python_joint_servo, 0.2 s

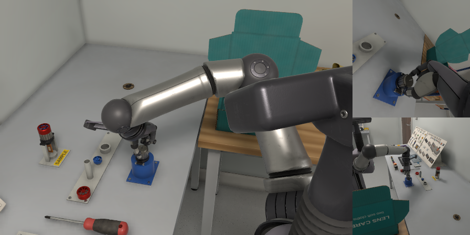R joints 145 37 40 104 -78 -99 133, 463 -233 78, 0 1 -100, 2 -100 -1, 16, tips 9 20 104, 13 58 105, 6 38 53, -8 36 47. Torso joints 589. Base. Camera 103 297 658, 36 -72 -60, -89 -45 1
arm.servo_j([2.528, 0.645, 0.700, 1.821, -1.361, -1.729, 2.325])
arm.gripper.move(0.016)
arm.move_thumb(0.009, 0.020, 0.104)
arm.move_index(0.013, 0.058, 0.105)
arm.move_middle(0.006, 0.038, 0.053)
arm.move_ring(-0.008, 0.036, 0.047)
torso.move(0.589)
base.move(0.000, 0.000, 0.000)

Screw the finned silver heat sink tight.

arm.servo_j([2.525, 0.642, 0.699, 1.816, -1.355, -1.731, 2.336])
arm.gripper.move(0.001)
arm.move_thumb(0.015, 0.034, 0.101)
arm.move_index(0.014, 0.045, 0.101)
